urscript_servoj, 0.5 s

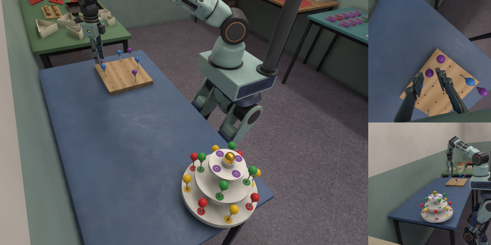R joints 30 60 -33 68 32 61 -28, 454 -463 107, 0 0 -100, -60 -80 0, 40. Torso joints 381. Base. Camera 648 637 701, -40 -59 -70, -86 51 7
servoj([0.5279, 1.0453, -0.5675, 1.1838, 0.5588, 1.0617, -0.4890])
rq_move(181)
set_torso([0.381])
set_base([0.000, 0.000, 0.0000])

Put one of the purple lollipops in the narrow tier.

servoj([0.5320, 1.0652, -0.5579, 1.1849, 0.5650, 1.0380, -0.4919])
